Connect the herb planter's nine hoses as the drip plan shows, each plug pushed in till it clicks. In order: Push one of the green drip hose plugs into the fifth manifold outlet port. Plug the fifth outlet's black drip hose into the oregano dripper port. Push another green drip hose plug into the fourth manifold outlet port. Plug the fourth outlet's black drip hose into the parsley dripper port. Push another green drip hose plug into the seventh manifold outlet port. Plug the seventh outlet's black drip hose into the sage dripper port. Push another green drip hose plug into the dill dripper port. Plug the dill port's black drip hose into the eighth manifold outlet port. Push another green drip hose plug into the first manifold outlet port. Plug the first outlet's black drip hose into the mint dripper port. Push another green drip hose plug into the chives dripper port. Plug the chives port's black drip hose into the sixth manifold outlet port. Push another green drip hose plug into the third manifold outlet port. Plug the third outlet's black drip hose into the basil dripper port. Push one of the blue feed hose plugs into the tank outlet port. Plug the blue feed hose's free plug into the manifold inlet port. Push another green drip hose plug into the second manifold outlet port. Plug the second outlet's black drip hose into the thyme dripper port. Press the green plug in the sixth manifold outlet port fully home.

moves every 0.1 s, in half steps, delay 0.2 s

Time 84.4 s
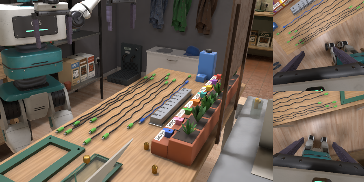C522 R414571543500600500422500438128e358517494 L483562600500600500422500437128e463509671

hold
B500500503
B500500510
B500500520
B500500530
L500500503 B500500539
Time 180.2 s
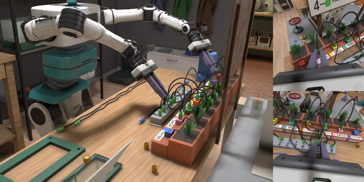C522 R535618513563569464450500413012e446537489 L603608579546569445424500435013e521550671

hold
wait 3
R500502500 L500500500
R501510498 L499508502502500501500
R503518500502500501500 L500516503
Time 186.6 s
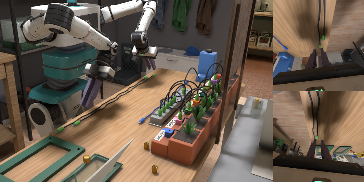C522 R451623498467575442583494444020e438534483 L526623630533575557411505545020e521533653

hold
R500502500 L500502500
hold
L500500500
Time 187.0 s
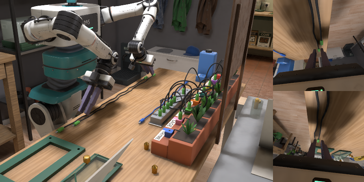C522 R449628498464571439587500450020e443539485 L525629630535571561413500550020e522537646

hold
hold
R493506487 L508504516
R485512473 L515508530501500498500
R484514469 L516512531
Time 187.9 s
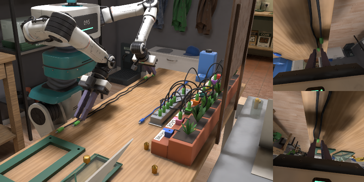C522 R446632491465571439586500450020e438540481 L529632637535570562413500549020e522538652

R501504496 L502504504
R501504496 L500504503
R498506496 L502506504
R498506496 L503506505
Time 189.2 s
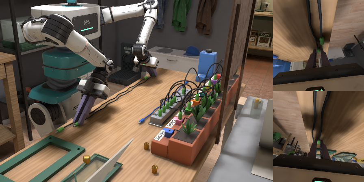C522 R445635488465571439586500450013e436542479 L530635640535570562413500550012e522540655

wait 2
R502490501501502498500 L500490500497498500500
R503478505502504494500 L500480500494496498500
R505460509503508487500 L500462500488492496500
R509444512504514482500e465460490 L503444500484486495500
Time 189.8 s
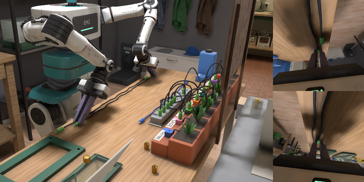C522 R445634488465571439586500449012e436541479 L530634640535571561413501549012e522539655

R516430515505518478500e458450492 L507428498479482494500
R524422519504518475500 L511422496475480493500
R534422522505520474500 L523422490473480492500e468460564
R548424523505522474500 L536426483473480492500
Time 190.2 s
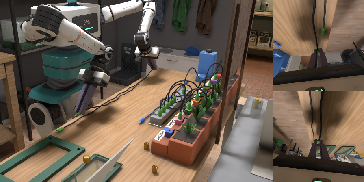C522 R447622491469577445580490441012e428533477 L531622640532577555409510540012e519532666

R564428525505522474500 L552430472473480492500
R576432527505520474500 L564432467475478490500
R582434529505520471500 L568434465475478490500
R582434529506522469500e511466524 L568434465472480491500
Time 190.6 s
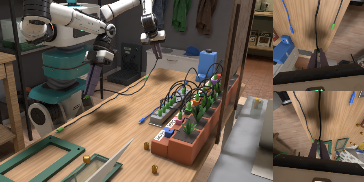C522 R457605496478585453567478429012e422524477 L539606636530585543405522522012e512525678

R582432529506520469500 L571432464472480491500
R583434530505520471500 L571434464472478491500
R584444533507522472500 L568442465473478489500e497486490
R583454540508522471500 L566454465473480489500e499488489
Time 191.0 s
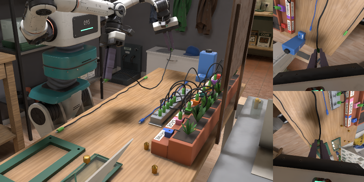C522 R475590503490591459548469418012e425517482 L554591628529591529405531500012e511523680

R583468550506520469500 L564468467470480489500e503498490
R584480558505520468500 L563482468470478489500
R586492565505522468500 L561492471470478489500
R585496567506522469500e544492547 L559496470470478489500
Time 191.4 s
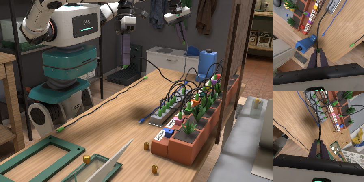C522 R496580514506594465524465410012e434513492 L570580620533594513410535475012e512522676

R584498568506520469500e542492551 L559496470470478489500
R584496568508520468500e542496551 L559496470470478489500
R585498567508520468500e542500553 L559496470470478489500
R585500564508522468500e542504556 L558498472470480489500
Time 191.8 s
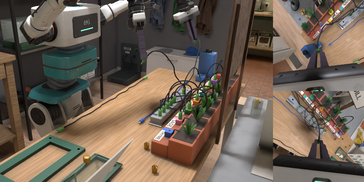C522 R512578527519592467503465406012e442512501 L582579614538593500417534455012e513524675

R578506559506522469500e538508552 L557502473470480489500
R573514550506520469500e533512546 L555508475472478491500
R562534528506520469500e526518528 L549524477472478491500
R549556506506520469500e520522510 L542538479470478489500
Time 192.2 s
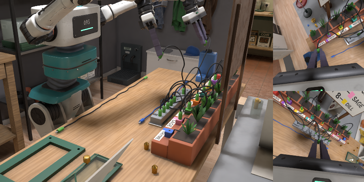C522 R530578541534588467480472406012e451512513 L595579608546588487429527435012e515527674

R536572490506520469500 L536550483470480489500
R528582481506520469500 L533556488472480491500
R526584477505520471500 L531560489473480492500
R526584477505518474500e522540505 L531560489475482493500
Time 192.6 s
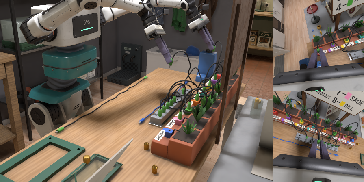C522 R542592544550579464457486411012e457519517 L606588603556579476444514418012e517535675

R523578480505516478500e522542507 L527558488479486494500
R520570485504512485500e521544506 L523556490484488495500
R516558487502506491500e516538505 L517550491
R511544489501502496500e512528504 L515542494497498498500
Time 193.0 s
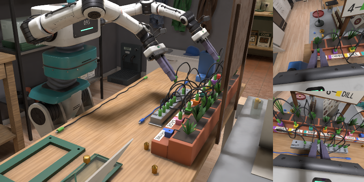C522 R547608540558571460446497416012e461526518 L612599601563572471455503411012e519541676

R508528493 L509528495
R504518498 L504518498
R501508498
hold
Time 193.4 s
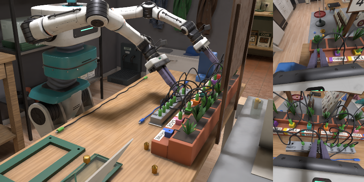C522 R550618537559569459443500418012e464533519 L615609600565570470458500409012e520545673

L500500500
hold
L500500500
hold
hold
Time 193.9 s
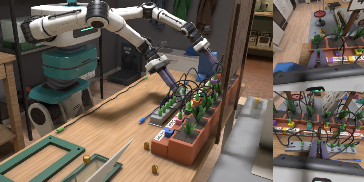C522 R550619537559569459443500418012e464534519 L615610600565570470458500409012e520546673

R500508500 L502506501
R500518500 L502514504
R500522500 L500520503e502498494
R500518500 L502520501e503502492
R499522502502500501500 L500520500500500503500
R499528502503500502500e505526494 L499526502502500504500
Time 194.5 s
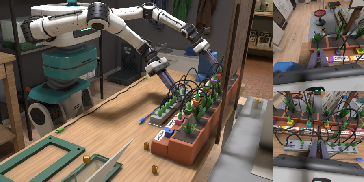C522 R550622537559569459443500418012e465536519 L615613600565570470458500409012e520546672

R499536502503500505500e504536488 L497538500503500505500
R499542502504500508500e503536490 L497546500504500508500
R499542502 L499542502504500508500
hold
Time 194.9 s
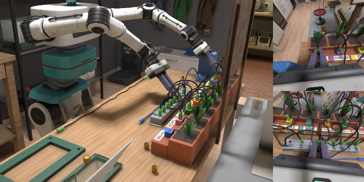C522 R550624537559569459443500418012e466540518 L615615600565570470458500409012e521548671

hold
hold
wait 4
R499518502502500504500 L500516500502500504500
R500504500500500500510 L500504500500500500510
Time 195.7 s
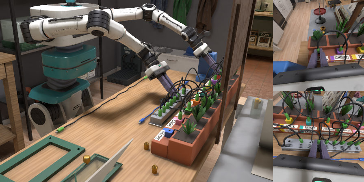C522 R550626537559569458442500418012e466542518 L615616600564570470458500409012e521548670

R500502500500500500508 L500502500500500500509
L500500500
hold
hold
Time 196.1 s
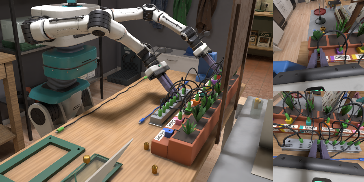C522 R550626537560568458442500418012e466542518 L615616600565570470458500409021e521548672

hold
R499498502
R495494503 L496494502
R489484507 L488486506
R480470515 L477470513
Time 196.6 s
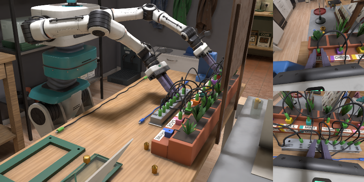C522 R550626537559569458442500418020e466541518 L615616600564570470458500409021e521548671

R470456522e490462500 L468456515
R462446526e487454500 L460444519
R459438529500500503500e484450500 L455438521
R463430527499496507500e482448501 L460436519503504502500
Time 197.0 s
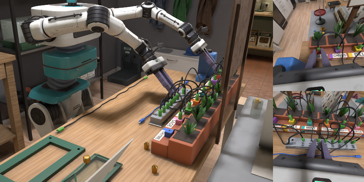C522 R546620540559569458443500418020e464536517 L611610602565570470458500409021e519545677

R470424525497492510500 L465436516509508505500
R480416520496488518500 L473434509518514506500
R486408514494484523500 L479432504525518507500e496460486
R490404510493480528500 L483432502528520509500e499454472
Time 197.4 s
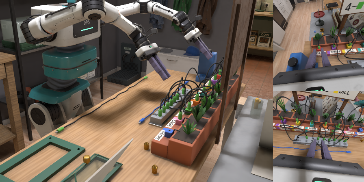C522 R537602547557572460447496416020e459523516 L601594607562573471454503411021e513537686

R491406508494478531500 L483434502528520509500
R489422494494478531500 L472446506528522509500
R485444478493480528500 L459462513528522509500
R478470457493480528500 L440482521528522509500
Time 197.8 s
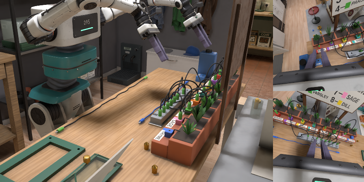C522 R535583549548580464460483410020e455516516 L597581607554581477442516420021e513530681

R470494441492478529500e482500465 L424500529529522508500e484482518
R467510428492478529500e479504458 L413512536529520508500e480486525
R467516423492478529500e481510457 L408518537528520509500e481492528
R466518420494478531500e482514458 L406520538530522511500e483494525
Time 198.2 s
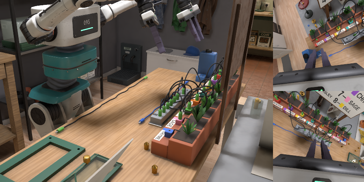C522 R530576540535587467480472406020e452514511 L585576612545588486428527436021e511526682

R466518420494478531500e484514462 L408520539530522511500e484494523
R465518422492478529500e485514468 L406520538530520511500
R465520424492480529500e488514473 L410522536530520511500
R469530432492480529500 L425534530530520511500
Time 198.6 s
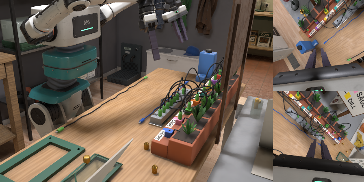C522 R523579523521592467504466406020e447517502 L564579620538592499417534456021e507524688

R475544445492478529500 L443550521527520511500
R484562462492478529500 L465570508527520511500
R490576474493480528500 L486586499528520509500
R494586482493480528500e533540513 L498596493528522509500e533508439
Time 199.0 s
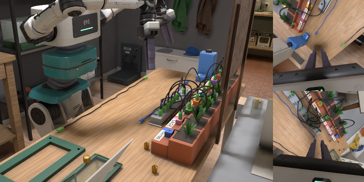C522 R516586508506593464527464411020e446521497 L548586626533593514409535477021e506524689

R493588487493478528500e535542520 L504596488528522509500
R493582489493478528500e535544523 L510590487527520508500
R495576491493480528500 L516582482527520508500
R495562493493480528500 L529562477527522508500
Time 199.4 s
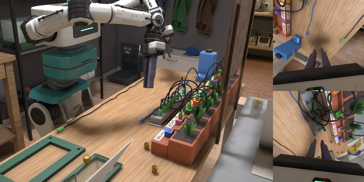C522 R514604504491591459549468419020e453530499 L546606625530591529405531500021e513526677

R494550495493478528500 L539546473527522508500
R495536496493478528500 L548532469527522508500
R496530499493478528500 L556524465527522508500
R496528499493478528500 L558520465527522508500e508548422
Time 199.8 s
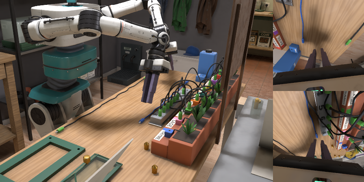C522 R512619502478584451569479431020e462543508 L554622619529584545405520523021e521534653

R497528498493478528500 L556520465527524508500
R498524499493480525500 L553520468523522506500
R497520500494482523500 L547514473520518503500
R498514499496488515500 L533510480513512503500
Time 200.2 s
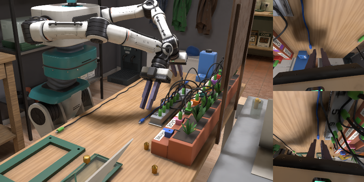C522 R512625501470577444581491443020e466549514 L564626613531577556409508540021e522542639

R498510499497494508500 L520504488509508502500
R500504500499496504500 L509500495
hold
R500500500
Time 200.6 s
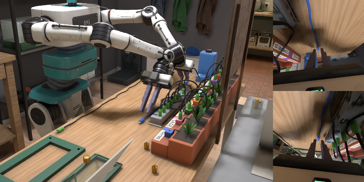C522 R511628501466571438587499451020e468554520 L572629608534571562413499549021e520548628

hold
hold
R498504496498504499500 L503506505
R495510493498506499500 L507510511
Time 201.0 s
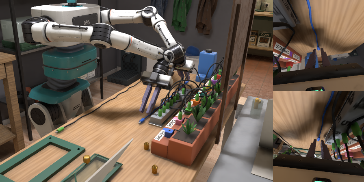C522 R511628501466571438588500452020e468554520 L572629608535571561413500549021e520548628

R495514493500504500500 L509514512500498500500
R495514491 L507514511
R493518487 L507518513e504518514
R491522483 L509520517e506522518
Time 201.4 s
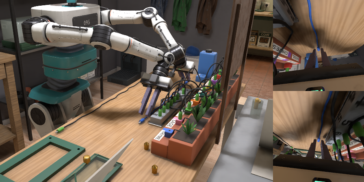C522 R510631500464571439586500449020e468556519 L574631610534571562413500549021e521550629

R493516487 L507516513
R496508492 L505508507
R498504496
R498502499
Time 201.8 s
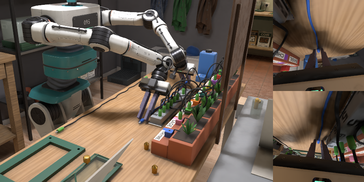C522 R509634497465571439586500449020e467557517 L575634613534571562412500548021e522553631

R500500500500500500480 L500500500500500500480
R500500500
hold
hold
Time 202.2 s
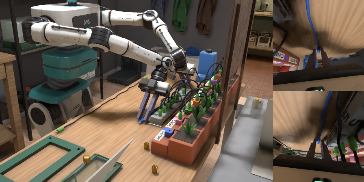C522 R509635497465571439586499450020e467557517 L575635613534571562413500548021e522553631

hold
hold
hold
hold
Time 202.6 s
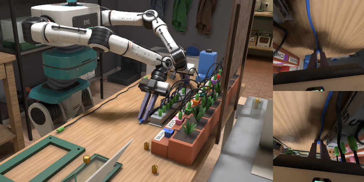C522 R509635497465571439586499450013e467557517 L575635613534571562413500548012e522553631

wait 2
R495496503501502498500 L495496503497498498500
R488490509502504494500 L487490507492496497500
R475480519507508488500e481454460 L475482516485490496500
R463472527509512482500 L464474523481484495500
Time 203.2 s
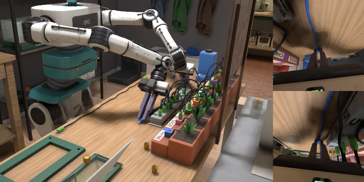C522 R508634498465572440586498449012e466555515 L574634614535572560412503547012e522551634

R457464532512514479500 L456466529477480494500
R453460537513516477500 L451460533473478492500
R456452539514518476500 L454454533471476492500
R463444540513518474500e453446456 L459446529471476492500e486460589
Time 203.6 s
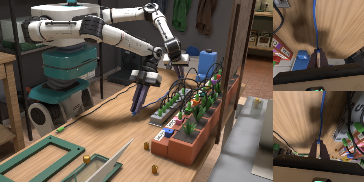C522 R500628503472580447581490442012e461545505 L566628619532579553408513536012e523545646

R476434540513518474500e456446465 L469436526472478493500e480462581
R485426539514518476500e455450473 L475428521472478493500e477468578
R490420538514518476500 L481422521472476493500e472472575
R496418538513518474500 L484418520473476492500
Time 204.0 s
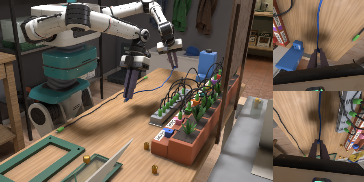C522 R493614512483589458569481431012e451533495 L558615625530587539405526516012e520537666

R496416538513516474500 L485416519473478492500
R497416539511516476500 L486416517471478492500
R503422538511516476500 L489422517471478492500
R512434540513516474500e474468500 L496434515473478492500
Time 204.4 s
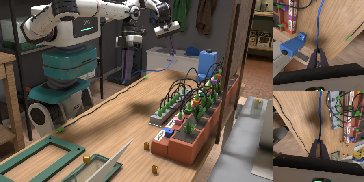C522 R492596520497595469555475421012e441524490 L554597629531592524406533493012e513532682

R528452545513516474500e487474507 L507452508473478492500
R543468546513516474500e502484514 L519468502472478491500
R557484550513516474500e515494517 L528484499471478492500
R566492552513516474500e522496520 L534492496471480492500
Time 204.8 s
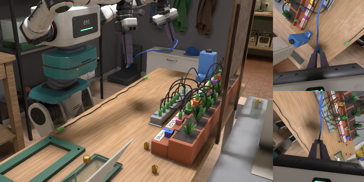C522 R497583531514596478538474411012e436516491 L555583631535593508413535467012e506533696

R569494552514516473500 L535494494472480491500
R567494550512516471500 L535494494472478491500
R567496550512516471500 L534494496470478489500
R566496552511514473500 L535494497470478489500
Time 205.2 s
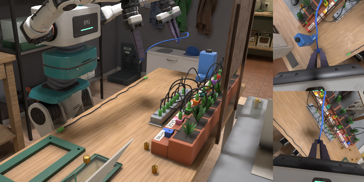C522 R510581541529594484523477406012e440516495 L561582630540592495421532448012e504536700

R566494552511514473500e524498531 L537494496472478491500
R567492550512516471500e524496534 L537494496472478491500
R568492549514516473500e526500535 L535492497472480491500
R567492550514516473500 L535492497470480489500
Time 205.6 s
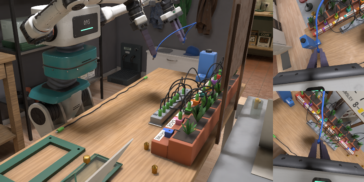C522 R524580553546588487507482402012e446516501 L569580630549586483433524429012e501540704

R567492550512516471500 L535494497470478489500
R566494549511514473500 L535494497472478491500
R562502541511512476500 L535500497473482492500
R559514531509512479500 L535514494478484493500
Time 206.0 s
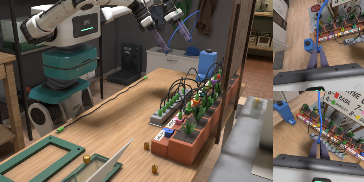C522 R539578564561578489492492401012e453517510 L577579629558577474448511415012e498544707

R552536518505508484500e525522530 L535536492484488495500
R545556505503504490500e524530521 L534556486491494498500
R539572493e523540510 L534572483497498498500
R537580486 L532580482e520504480
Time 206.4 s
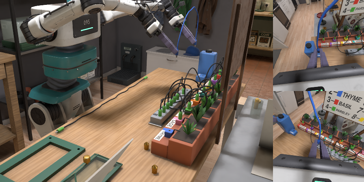C522 R551583570570570488484499401012e459521519 L585584628565570470457500409012e498547709

R537582486 L532582482e523502477
R534582486 L531580484
R530578488 L527578485
R525570491 L523570487
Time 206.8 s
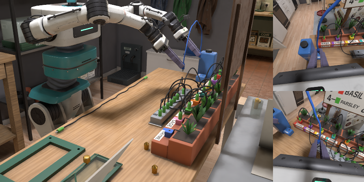C522 R560601567570570488483500401012e464531521 L592601624565569470458500409012e502548704

R519556495 L519556489
R514544496 L513544493
R510530497 L508530496
R504518498e502506507 L504518498
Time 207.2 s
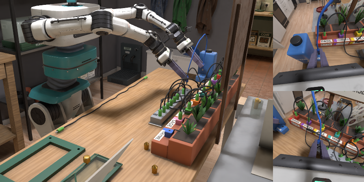C522 R565615566571570488484500401012e468542523 L597616621565569470458500409012e507551699

Le502498497
R500500500
L500498500
hold
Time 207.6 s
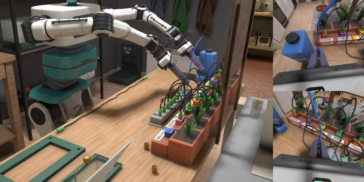C522 R566618565571570488484500401012e468544524 L598619621565569470458500409012e508552697

hold
hold
hold
hold
